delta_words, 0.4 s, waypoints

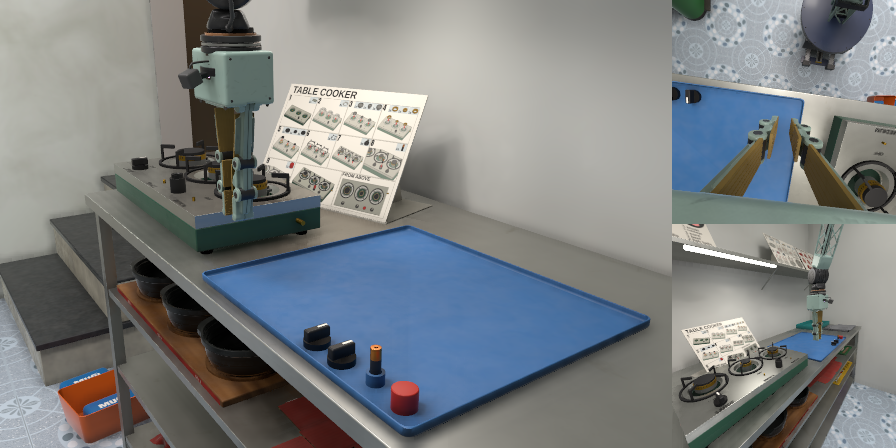R -160 284 1001, -1 100 2, -57 -2 82, 24. Base. Camera 427, 0 30 95, 100 0 0

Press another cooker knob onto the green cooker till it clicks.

R right 81 down 18 near 132 tipnear 1 tipright 1 B500500500
